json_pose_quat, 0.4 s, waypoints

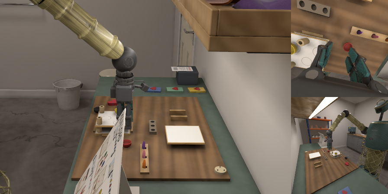R 843 -276 100, 0 0 -100, -8 -100 0, 50. Base. Camera 866 -1416 660, 4 92 -38, 100 -4 2
{"arm": {"position": [0.843, -0.276, 0.100], "rotation": [0.002, -0.999, 0.039, -0.001], "gripper": 0.050}, "base": [0.000, 0.000, 0.000]}

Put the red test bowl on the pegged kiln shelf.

{"arm": {"position": [0.849, -0.308, 0.066], "rotation": [-0.001, -1.000, 0.008, -0.004]}}
